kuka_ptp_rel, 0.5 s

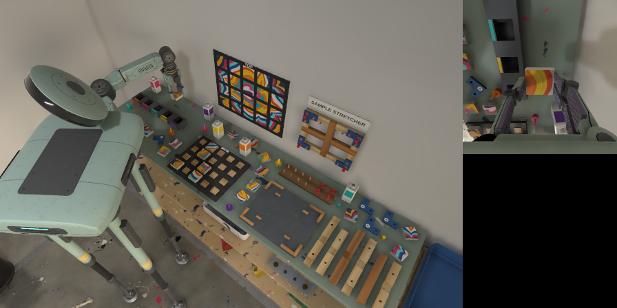R joints -31 110 82 86 70 99 -111, 746 -144 135, 0 0 -100, 79 -61 0, 49. Torso joints 608. Base. Camera -536 -590 1162, 63 8 -77, 7 -100 -4

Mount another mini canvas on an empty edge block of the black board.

PTP_REL {A1 0.04, A2 -0.08, A3 0.07, A4 -0.14, A5 0.04, A6 -0.01, A7 0.12}
GRIP(41.4)
SET_base({forward -83.3, left -91.1, turn_left -0.12})
